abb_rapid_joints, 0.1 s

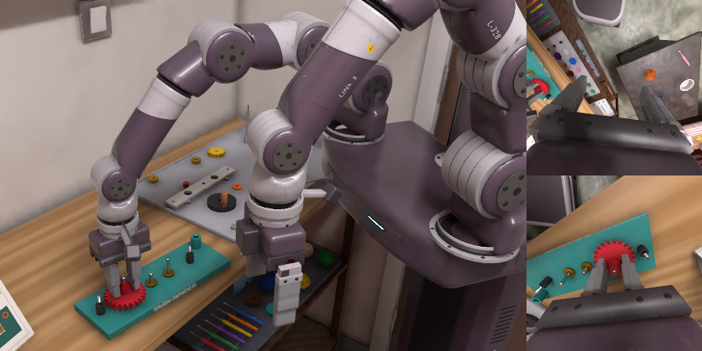R joints -8 56 20 67 0 37 81, 542 -121 53, 0 0 -100, 96 29 0, 28. L joints -4 8 22 114 0 36 4, 379 169 232, 0 0 -100, 0 100 0, 94. Torso joints 737. Base. Camera 623 717 743, -33 -81 -48, -93 36 5
T_ROB_R: MoveAbsJ [-8.1,56.2,20.2,66.6,-0.4,37.1,81.3], vmax, fine, tool0;
T_ROB_R: g_MoveTo 28.2;
T_ROB_L: MoveAbsJ [-3.6,7.9,22.4,114.2,-0.1,35.5,3.7], vmax, fine, tool0;
T_ROB_L: g_MoveTo 94.0;
Set_torso [736.9];
Set_base [0.0,0.0,0.0];

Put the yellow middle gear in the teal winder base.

T_ROB_R: MoveAbsJ [-8.0,53.5,20.2,68.4,-0.4,37.9,81.2], vmax, fine, tool0;
T_ROB_L: MoveAbsJ [-3.6,7.8,22.4,114.3,-0.1,35.5,3.7], vmax, fine, tool0;
